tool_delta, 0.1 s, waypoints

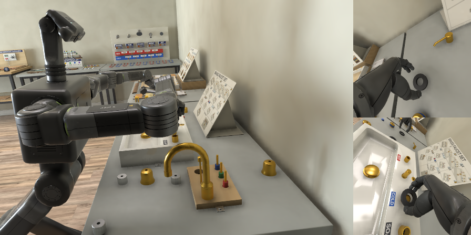R -42 392 1052, 0 100 0, 29 0 96, 51, tips 15 12 124, 24 78 125, 6 79 125, -10 42 56, -22 42 51. L -125 468 1691, 1 100 0, -88 1 -47, 65, tips 15 -7 125, 24 -86 126, 6 -86 126, -10 -40 66, -21 -39 60. Base. Camera 519, -2 33 94, 100 6 0

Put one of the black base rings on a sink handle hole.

R500500504500500499486t501510499i500495499m500495499r500499501l501498501 L500501499500500501499t500499500i500500500m500500500r500499499l499499499 B500499500
